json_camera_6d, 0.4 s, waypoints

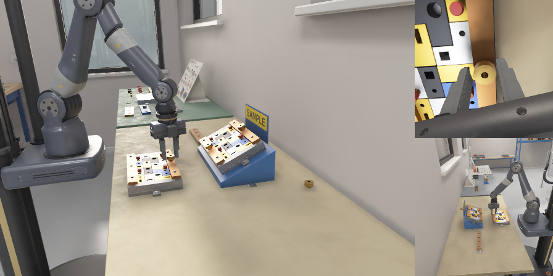R -127 59 1060, 4 94 33, 89 -18 42, 33. Base. Camera 457, -3 -95 -32
{"arm": {"position": [-0.127, 0.059, 1.060], "rotation": [-0.455, -0.275, 0.847, 0.890, -0.178, 0.421], "gripper": 0.033}, "base": [0.000, 0.000, 0.000]}

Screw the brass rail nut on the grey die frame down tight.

{"arm": {"position": [-0.127, 0.059, 1.060], "rotation": [-0.894, -0.112, 0.434, 0.447, -0.306, 0.841], "gripper": 0.000}, "base": [0.000, 0.000, 0.000]}
